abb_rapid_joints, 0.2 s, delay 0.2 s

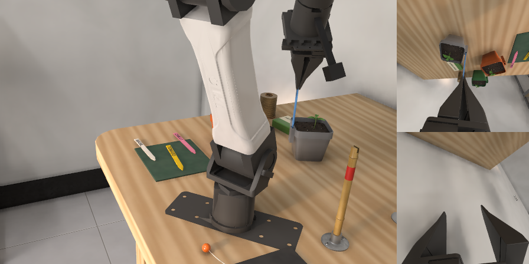R joints 7 -37 106 54 83 9, 301 -241 293, 81 23 -53, -14 97 20, 75. L joints 14 -24 117 63 106 33, 286 268 154, 44 18 -88, -38 93 -1, 1. Camera -420 153 375, 83 36 -42, 41 -91 3
T_ROB_R: MoveAbsJ [7.3,-37.5,106.2,53.8,82.9,9.0], vmax, fine, tool0;
T_ROB_R: g_MoveTo 75.0;
T_ROB_L: MoveAbsJ [14.2,-23.6,117.0,62.8,106.2,33.1], vmax, fine, tool0;
T_ROB_L: g_MoveTo 1.0;

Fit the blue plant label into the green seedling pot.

T_ROB_L: MoveAbsJ [5.5,-20.9,108.7,66.8,104.1,27.1], vmax, fine, tool0;
T_ROB_L: g_MoveTo 0.0;
